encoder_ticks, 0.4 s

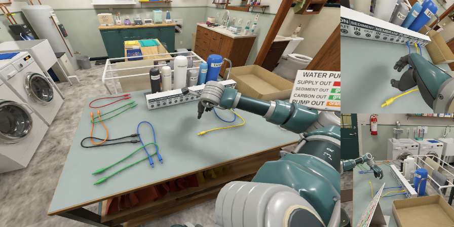R joints 116 99 -118 122 -130 81 -95, 415 -460 930, 5 6 -100, 56 -83 -2, 31, tips 15 24 124, 24 69 125, 6 69 125, -10 40 66, -21 39 59. Torso joints 653. Base. Head -36 43. Camera 119 -54 1379, 59 -43 -68, -59 -81 0
3368,3171,702,3439,570,2968,962,31,15,24,124,24,69,125,6,69,125,-10,40,66,-21,39,59,653,0,0,2048,1639,2536

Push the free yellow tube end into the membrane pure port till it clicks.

3369,3335,740,3480,654,2808,563,31,15,23,124,24,69,125,6,69,125,-10,40,66,-21,39,58,654,0,0,2048,1640,2536
